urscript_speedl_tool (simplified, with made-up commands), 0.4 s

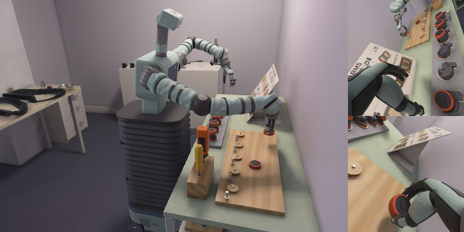R 428 571 1093, 0 100 0, 53 0 85, 43, tips 13 11 104, 20 66 106, 6 66 105. L 331 482 1612, 0 100 0, -47 0 88, 66, tips 13 0 105, 20 -78 106, 5 -79 106. Base. Camera 661, -2 40 92, 100 5 0

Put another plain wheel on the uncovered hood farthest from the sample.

right: speedl(in_tool([0.197, 0.153, -0.057, 0.00, 0.00, 0.00]), a=5)
right: rq_move(166)
right: set_thumb([0.000, 0.000, 0.000])
right: set_index([0.000, 0.000, 0.000])
right: set_middle([0.000, 0.000, 0.000])
left: speedl(in_tool([0.000, 0.000, 0.000, 0.00, 0.00, 0.00]), a=5)
left: rq_move(45)
left: set_thumb([0.000, 0.000, 0.000])
left: set_index([0.000, 0.000, 0.000])
left: set_middle([0.000, 0.000, 0.000])
set_base([0.000, 0.000, 0.000])
